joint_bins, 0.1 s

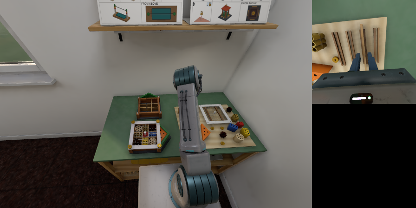R joints -2 52 -30 89 32 48 50, 607 -177 87, 1 0 -100, 100 -2 1, 20. Torso joints 559. Base. Camera 4 144 772, 69 -5 -72, -7 -100 0

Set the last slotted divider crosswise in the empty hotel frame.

128 128 128 128 128 128 128 46 128 128 128 128
